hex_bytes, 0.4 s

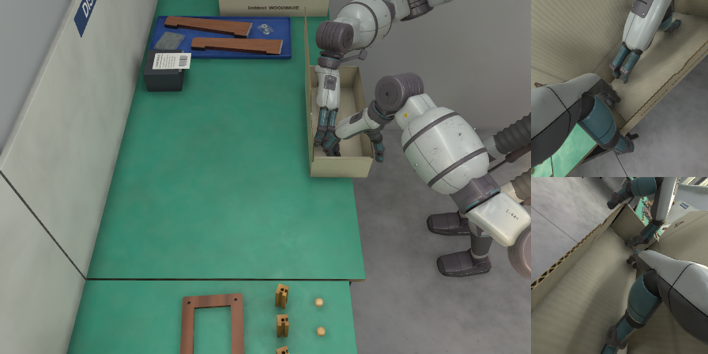R 160 994 943, -21 98 0, -6 -1 -100, 119, tips 21 -44 130, 30 161 129, 6 160 131. L 247 944 767, 23 96 -16, 94 -26 -22, 95, tips 21 -1 153, 30 -115 155, 8 -117 155. Base. Camera 1790, 0 80 59, 100 0 0

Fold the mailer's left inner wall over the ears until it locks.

8008008008008008000008008008007F47F58008008008006DF8398327ED8047E237980080080080080080080C811803800800800
